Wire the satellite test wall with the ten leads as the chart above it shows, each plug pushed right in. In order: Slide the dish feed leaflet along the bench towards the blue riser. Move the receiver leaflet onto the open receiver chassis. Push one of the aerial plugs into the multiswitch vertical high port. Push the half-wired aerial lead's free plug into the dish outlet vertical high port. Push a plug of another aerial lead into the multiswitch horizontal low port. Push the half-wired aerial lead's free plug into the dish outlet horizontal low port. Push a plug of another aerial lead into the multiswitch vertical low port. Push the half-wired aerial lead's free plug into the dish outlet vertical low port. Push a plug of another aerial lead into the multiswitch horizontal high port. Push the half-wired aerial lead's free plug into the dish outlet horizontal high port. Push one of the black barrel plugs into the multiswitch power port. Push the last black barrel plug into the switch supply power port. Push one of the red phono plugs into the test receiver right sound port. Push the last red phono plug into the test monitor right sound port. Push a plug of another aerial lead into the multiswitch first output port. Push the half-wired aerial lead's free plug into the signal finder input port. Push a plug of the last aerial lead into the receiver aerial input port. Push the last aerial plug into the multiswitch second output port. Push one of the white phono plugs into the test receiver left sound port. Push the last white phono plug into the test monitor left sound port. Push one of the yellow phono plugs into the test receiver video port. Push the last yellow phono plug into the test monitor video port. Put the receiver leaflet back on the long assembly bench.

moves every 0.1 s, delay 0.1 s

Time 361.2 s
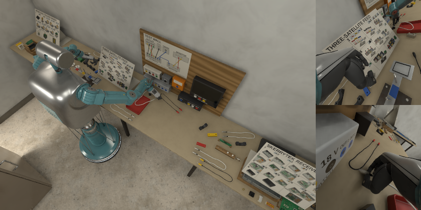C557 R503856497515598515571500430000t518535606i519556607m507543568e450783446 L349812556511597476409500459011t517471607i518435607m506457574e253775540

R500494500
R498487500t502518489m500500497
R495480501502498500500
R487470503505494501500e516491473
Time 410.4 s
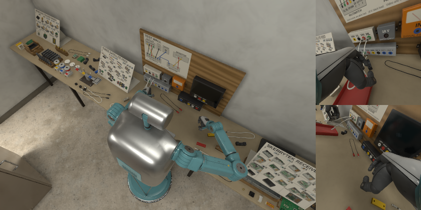C557 R581811403474596501502500600011t518529607i517566608m507543574e612760308 L489820473540592503501502400011t518471606i518435608m506457574e415809407

L506514476493522497500e477490499
L503510485495514498500e486493501
L502505493497507498500
L500502498499502499500
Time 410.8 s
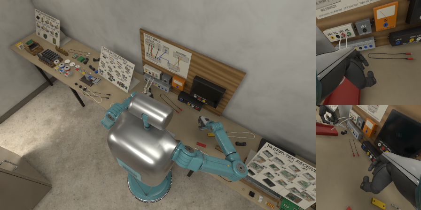C557 R581811403474596501502500600011t518529607i517566608m507543574e612760308 L491825463542589483472495404011t518471606i518435608m506457574e409807406

hold
hold
B500501500
B496508500
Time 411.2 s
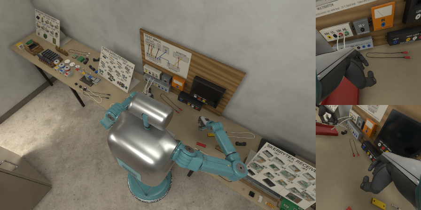C557 R581811403474596501502500600011t518529607i517566608m507543574e612760308 L491825463542589483471495404011t518471606i518435608m506457574e408807406

B489521500
B483534500
B478543500
L499500501 B476547500
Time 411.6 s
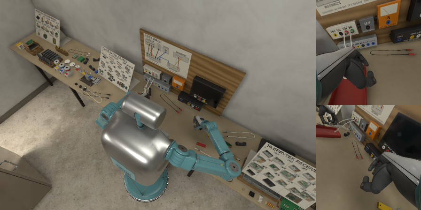C557 R569811404473596501502500600011t518529607i517566608m507543574e602760309 L479825464542589483471495404011t518471606i518435608m506457574e399807408

B477546500
B480539500
B486528500
B493514500
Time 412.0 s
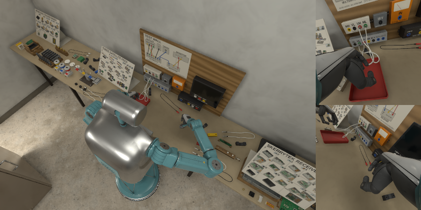C557 R547811407474597500502500600011t518529607i517566608m507543574e580760312 L457825467542589483471495404011t518471606i518435608m506457574e377807410

hold
hold
hold
hold
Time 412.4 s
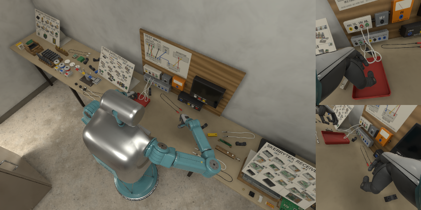C557 R546811407474596501502500600011t518529607i517566608m507543574e576760312 L456825467542589483471495404011t518471606i518435608m506457574e373807411

hold
hold
L500500499
L495503495500502500500
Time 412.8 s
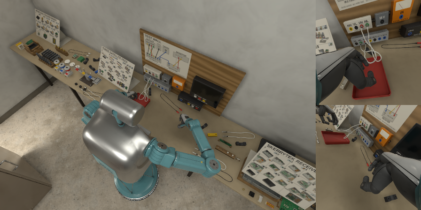C557 R546811407474596501502500600011t518529607i517566608m507543574e576760312 L456825467542589483471495404011t518471606i518435608m506457574e373807411

L488507489501504500500
L479513479502508499500
L472518471502511499500
L467522466502513499500
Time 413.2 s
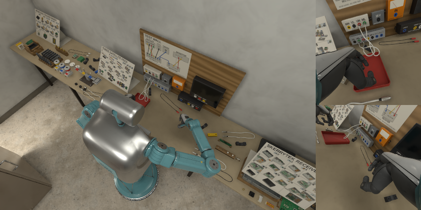C557 R546811407474596501502500600011t518529607i517566608m507543574e576760312 L448831459541589480461497408011t518471606i518435608m506457574e361802402

L466524465502514499500
L470525470501512499500
L477525477501509499500
L487520486500505500500
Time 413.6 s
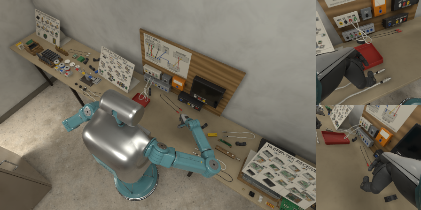C557 R546811407474596501502500600011t518529607i517566608m507543574e576760312 L436840446538589476447500415011t518471606i518435608m506457574e349791394

L494514493500503500500
L498507498
hold
hold
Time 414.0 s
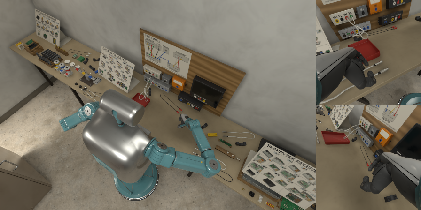C557 R546811407474596500502500600011t518529607i517566608m507543574e576760312 L433845444538589474443500418011t518471606i518435608m506457574e345787393

L500500500
hold
L502503498
L507507495500499500500
L512511491
L516516488500499501500
L516519488
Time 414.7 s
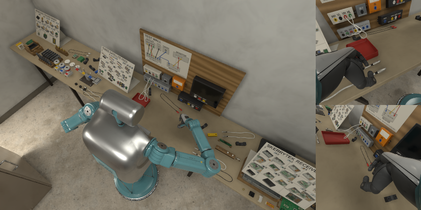C557 R546811407474596500502500600011t518529607i517566608m507543574e576760312 L436847442538589475444500417011t518471606i518435608m506457574e348790390

L511518491500499500500
L504514493
L499510494
L497507494t500495500i501505500
